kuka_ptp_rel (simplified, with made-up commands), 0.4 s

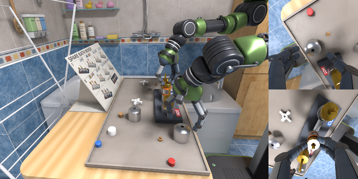R joints -24 7 81 8 -48 168, 531 -8 133, 0 1 -100, -84 -54 -1, 26, tips 0 -23 144, 12 18 146, -12 21 146. L joints 6 -3 85 30 -53 130, 495 221 92, 0 0 -100, 85 -53 0, 74, tips 0 46 145, 12 -45 146, -12 -45 147. Torso joints 832. Base. Camera 606 650 406, 11 -90 -43, -99 -11 -3

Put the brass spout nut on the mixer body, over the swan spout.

R: PTP_REL {A1 2.01, A2 0.82, A3 -0.96, A4 11.64, A5 -3.77, A6 -18.87}
R: GRIP(28.5)
R: SET_thumb({thumb_x 0.0, thumb_y -28.0, thumb_z 11.0})
R: SET_index({index_x 0.0, index_y 18.5, index_z 6.0})
R: SET_middle({middle_x 0.0, middle_y 22.3, middle_z 7.6})
